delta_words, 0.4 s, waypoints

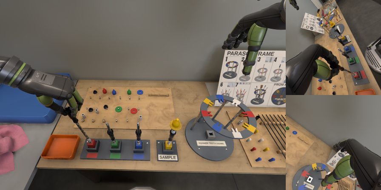R 252 210 323, 0 100 0, 0 0 100, 96, tips 15 -12 123, 21 106 124, 4 106 125, -13 107 122, -28 104 102. L -212 332 227, 1 100 0, -99 1 -16, 8, tips 15 -33 125, 25 -56 126, 6 -55 125, -10 -43 56, -22 -42 51. Base. Head 0 49. Camera 622, 0 75 66, 100 0 0

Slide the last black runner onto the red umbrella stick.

R right 0 L down 11 close 8t501491497i498506498m500503498r500500500l500500500
